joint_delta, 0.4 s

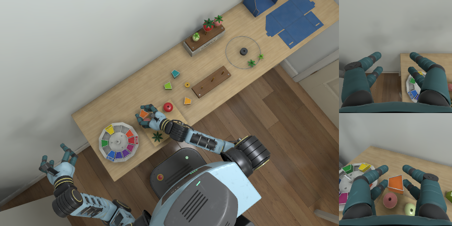R joints -12 12 -34 125 -13 -47 107, 460 -24 128, 82 35 -46, 40 -92 0, 28, tips 19 -22 131, 19 22 131, -19 23 131, -19 -24 131. L joints 13 12 21 143 24 -104 87, 470 329 323, 82 0 -58, 0 -100 0, 58, tips 19 37 131, 19 -37 131, -19 -37 131, -19 37 131. Torso joints 742. Base. Camera 222 2 1213, 15 -12 -98, -58 -81 1

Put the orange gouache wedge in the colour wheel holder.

R569359410319421539501501t500500500i500500500m500494498r500505499 L499499500501501501500501t500500500i500500500m500499499r500501499 B500500500
